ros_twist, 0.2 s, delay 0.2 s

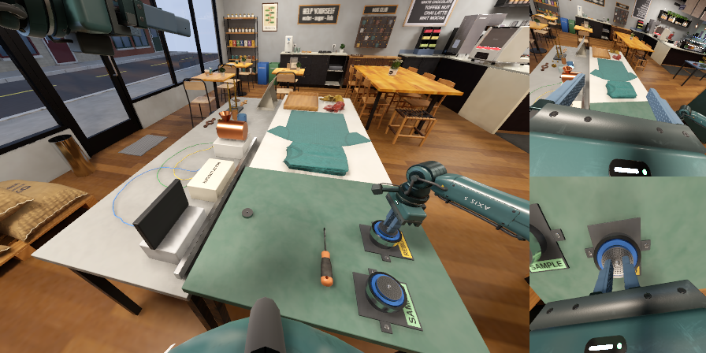R 479 -401 81, 0 1 -100, 99 -13 0, 18. L 491 176 575, 87 -47 -17, -47 -88 1, 110. Base. Camera 115 0 569, 79 0 -62, 0 -100 0

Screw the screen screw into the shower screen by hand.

right_twist: {linear: {x: 0.000, y: 0.000, z: 0.000}, angular: {x: 0.00, y: -0.02, z: 1.98}}
right_gripper: {position: 0.018}
left_twist: {linear: {x: 0.000, y: 0.000, z: 0.000}, angular: {x: 0.00, y: 0.00, z: 0.00}}
left_gripper: {position: 0.110}
cmd_vel: {linear: {x: 0.000, y: 0.000}, angular: {z: 0.00}}
